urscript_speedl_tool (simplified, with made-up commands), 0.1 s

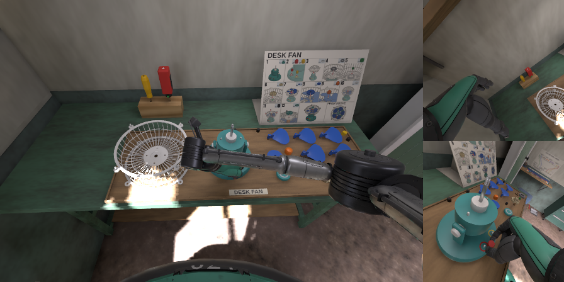R 49 528 326, -4 98 21, 98 0 21, 6, tips 16 31 125, 16 60 126, 7 44 67, -10 42 59, -22 41 54. L -391 -61 372, 0 100 1, 0 1 -100, 96, tips 15 12 123, 21 -106 124, 4 -106 125, -13 -107 122, -28 -104 102. Base. Head 0 49. Camera 1426, 0 77 64, 100 0 0

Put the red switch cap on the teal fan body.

right: speedl(in_tool([0.016, -0.002, 0.016, -0.05, 0.04, 0.00]), a=5)
right: rq_move(255)
right: set_thumb([0.000, 0.000, 0.000])
right: set_index([0.000, 0.000, 0.000])
right: set_middle([0.000, 0.000, 0.000])
right: set_ring([0.000, 0.000, 0.000])
right: set_little([0.000, 0.000, 0.000])
left: speedl(in_tool([0.000, 0.000, 0.000, 0.00, 0.00, 0.00]), a=5)
left: rq_move(0)
left: set_thumb([0.000, 0.000, 0.000])
left: set_index([0.000, 0.000, 0.000])
left: set_middle([0.000, 0.000, 0.000])
left: set_ring([0.000, 0.000, 0.000])
left: set_little([0.000, 0.000, 0.000])
set_base([0.000, 0.000, 0.00])
set_head([0.00, 0.00])
